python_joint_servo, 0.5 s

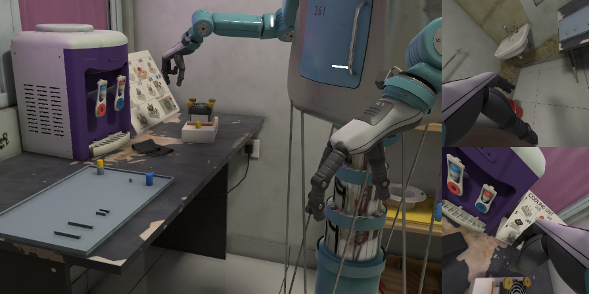R joints -40 42 46 109 30 -65 48, 245 -648 920, 1 -2 -100, 51 -86 2, 17, tips 15 25 124, 15 70 125, 7 43 74. L joints -21 56 3 134 29 -64 38, 350 340 921, 0 0 -100, -100 0 0, 96, tips 15 12 123, 21 -106 124, 4 -106 125. Torso joints 380. Base. Camera 740 742 1163, -42 -86 -31, -90 43 2
right.servo_j([-0.693, 0.741, 0.806, 1.899, 0.516, -1.140, 0.836])
right.gripper.move(0.017)
right.move_thumb(0.015, 0.025, 0.124)
right.move_index(0.015, 0.070, 0.125)
right.move_middle(0.007, 0.043, 0.074)
left.servo_j([-0.366, 0.977, 0.050, 2.335, 0.499, -1.110, 0.666])
left.gripper.move(0.096)
left.move_thumb(0.015, 0.012, 0.123)
left.move_index(0.021, -0.106, 0.124)
left.move_middle(0.004, -0.106, 0.125)
torso.move(0.380)
base.move(0.000, 0.000, 0.000)

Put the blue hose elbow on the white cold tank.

right.servo_j([-0.394, 0.811, 0.410, 2.040, 0.302, -1.407, 1.121])
right.move_index(0.016, 0.069, 0.125)
left.servo_j([-0.367, 0.977, 0.050, 2.334, 0.499, -1.108, 0.666])
